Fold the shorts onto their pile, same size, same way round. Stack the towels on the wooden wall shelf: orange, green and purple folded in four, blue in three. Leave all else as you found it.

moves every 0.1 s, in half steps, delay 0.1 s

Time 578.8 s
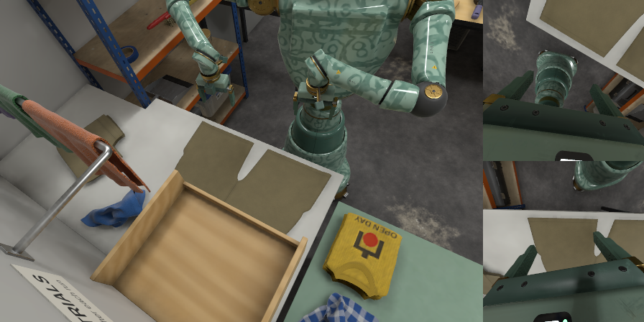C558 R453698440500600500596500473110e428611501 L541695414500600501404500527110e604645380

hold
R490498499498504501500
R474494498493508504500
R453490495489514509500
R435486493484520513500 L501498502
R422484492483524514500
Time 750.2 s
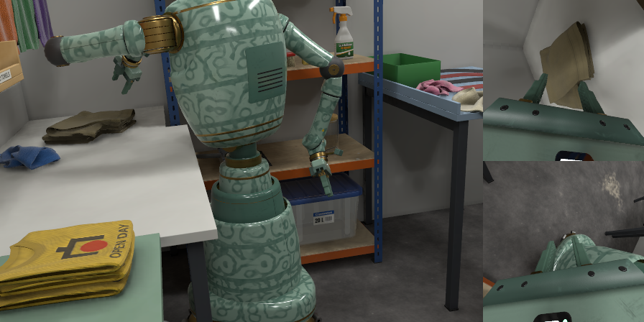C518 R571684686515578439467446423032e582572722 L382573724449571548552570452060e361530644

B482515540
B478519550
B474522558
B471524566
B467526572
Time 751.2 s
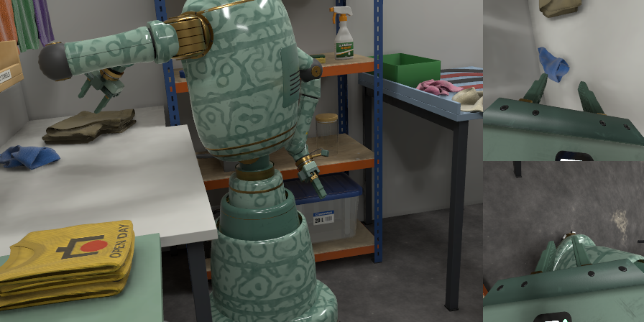C518 R566684682540578451502446416032e561572719 L378573637433571522568570478060e393530556

B464528580
B466528576
B468526571
B471524564
B474521557
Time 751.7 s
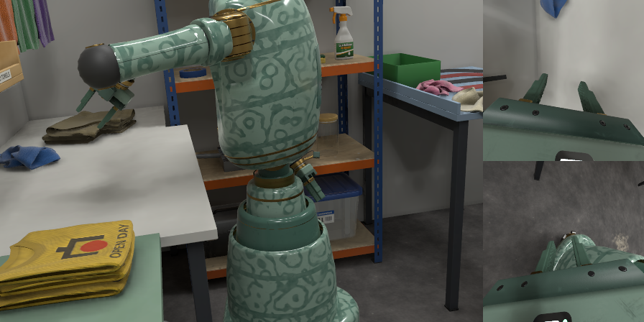C518 R563684678552578464526446420032e548572712 L396573582430571503571570498060e433530508

B479518548
B483514538
B488511528
B492507517
hold
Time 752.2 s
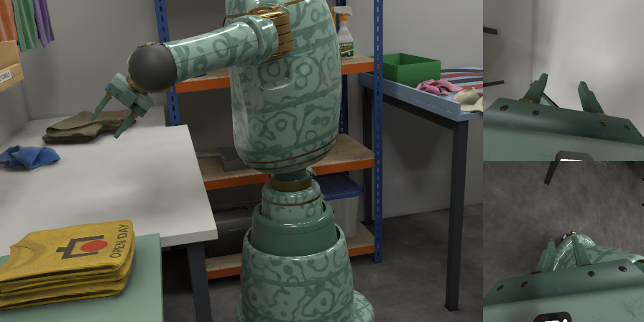C518 R562684676557578474539446425032e541572707 L414573552430571491570571510060e463530486

hold
hold
hold
hold
hold
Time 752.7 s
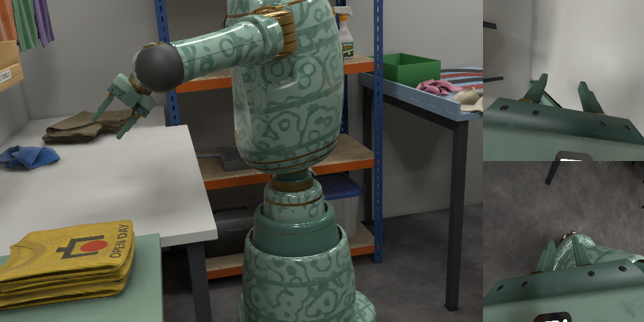C518 R562684676557578474539446426032e541572707 L414573552430571490570570511060e463530486

hold
hold
R500496500 L502494500
R500488500e495490506 L502486500e504492500
R500480500e493480509 L500476500e508484501
R498472500e495474508 L500468500e512476501
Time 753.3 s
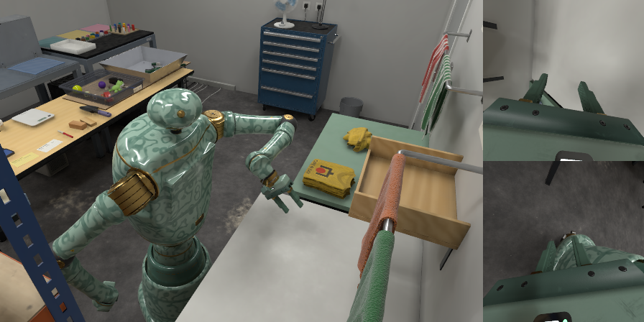C536 R358830461468578554510446584032e357718423 L550719478563571468436570532060e547676560

R500466500e498466492 L498464501e488468507
R500458500e495460491 L498456501e488462507
R500450500e493454488 L498450501e489458506
R500446500e490450485 L500446500e489456506
R500452500e492456490 L500452500499500498500e489458506
